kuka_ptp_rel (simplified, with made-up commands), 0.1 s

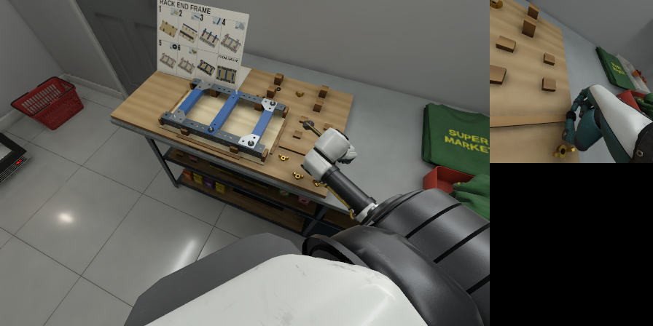R joints -15 35 103 -3 -85 91, 311 -502 36, 0 0 -100, 17 -98 0, 9, tips 18 30 107, 18 63 108, 7 45 65, -10 41 58, -21 41 52. Torso joints 440. Base. Head -26 57. Camera 53 -36 709, 48 -23 -84, -44 -90 0

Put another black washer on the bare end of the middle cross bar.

PTP_REL {A1 0.01, A2 1.04, A3 1.30, A4 1.04, A5 -1.47, A6 0.43}
GRIP(0.0)
